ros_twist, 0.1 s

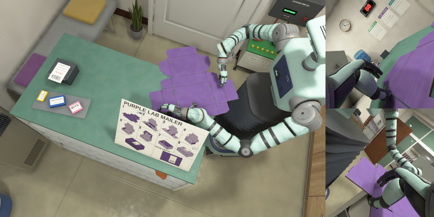R 322 -104 895, 0 28 -96, 0 96 28, 40, tips 11 13 104, 18 66 105, 4 65 105. L 673 97 908, 53 -16 -84, -80 25 -55, 41, tips 12 -12 105, 18 -66 105, 4 -66 105. Base. Camera 783 575 2101, -8 -38 -92, -100 1 8

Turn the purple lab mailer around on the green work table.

right_twist: {linear: {x: 0.052, y: -0.108, z: 0.001}, angular: {x: 0.02, y: 0.00, z: -0.05}}
right_gripper: {position: 0.040}
right_thumb: {thumb_x: 0.011, thumb_y: 0.004, thumb_z: 0.000}
right_index: {index_x: 0.000, index_y: 0.000, index_z: 0.000}
right_middle: {middle_x: 0.000, middle_y: 0.000, middle_z: 0.000}
left_twist: {linear: {x: -0.086, y: 0.050, z: -0.003}, angular: {x: 0.08, y: 0.18, z: -0.20}}
left_gripper: {position: 0.046}
left_thumb: {thumb_x: 0.000, thumb_y: 0.000, thumb_z: 0.000}
left_index: {index_x: 0.000, index_y: 0.000, index_z: 0.000}
left_middle: {middle_x: 0.000, middle_y: 0.000, middle_z: 0.000}
cmd_vel: {linear: {x: 0.000, y: 0.000}, angular: {z: 0.00}}
